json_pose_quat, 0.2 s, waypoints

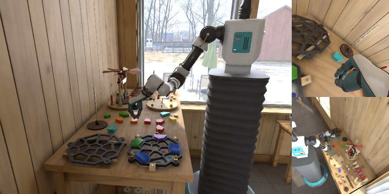R 387 -507 98, 0 0 -100, 21 -98 0, 0, tips 15 36 125, 24 50 126, 6 52 125, -10 40 66, -21 39 59. Base. Camera 1229 -104 489, -89 -36 -29, -37 93 0
{"arm": {"position": [0.387, -0.507, 0.098], "rotation": [0.001, 0.995, 0.103, 0.002], "gripper": 0.000, "thumb": [0.015, 0.036, 0.125], "index": [0.024, 0.050, 0.126], "middle": [0.006, 0.052, 0.125], "ring": [-0.010, 0.040, 0.066], "little": [-0.021, 0.039, 0.059]}, "base": [0.000, 0.000, 0.000]}

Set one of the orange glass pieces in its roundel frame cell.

{"arm": {"position": [0.380, -0.514, 0.098], "rotation": [-0.002, 0.994, 0.111, 0.001], "gripper": 0.048, "thumb": [0.015, 0.010, 0.125], "index": [0.027, 0.083, 0.126], "middle": [0.006, 0.083, 0.125]}, "base": [0.000, 0.000, 0.001]}
